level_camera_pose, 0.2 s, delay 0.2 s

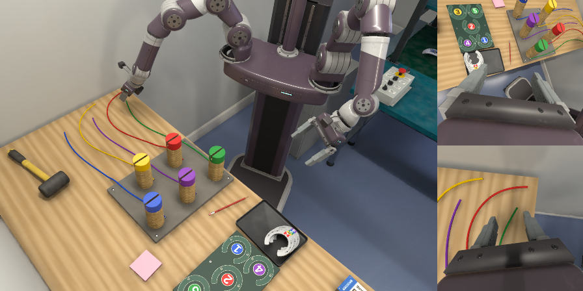R -364 1057 1224, -43 85 31, 48 -7 88, 56. L 308 802 706, -61 79 -8, -30 -14 94, 94. Base. Camera 1941, 4 75 66, 100 -5 0
R409764556457585531548493588056 L577701426439579492470486594094 B500500500

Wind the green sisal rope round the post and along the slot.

R406772559453578542565498576056
